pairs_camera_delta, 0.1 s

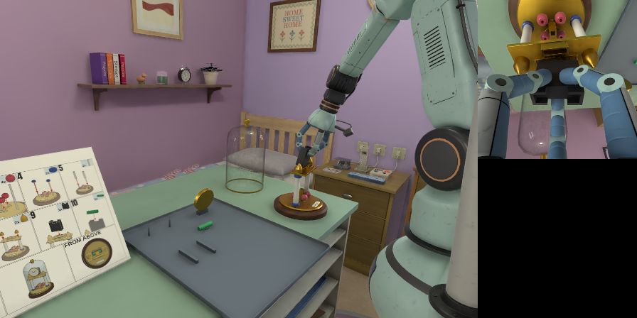R 235 -23 986, -32 88 36, -87 -13 -47, 21, tips 0 -16 144, 13 4 143, -22 13 147. Base. Camera 1298, 3 -96 -27

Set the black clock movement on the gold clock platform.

position x=+4 y=+2 z=+1 rotation rx=+0.1 ry=+0.1 rz=-0.5 grip=-15 thumb thumb_x=+0 thumb_y=+7 thumb_z=-3 index index_x=-8 index_y=+1 index_z=-4 middle middle_x=+17 middle_y=-13 middle_z=-8 | base forward=+0 left=+0 turn_left=+0.0
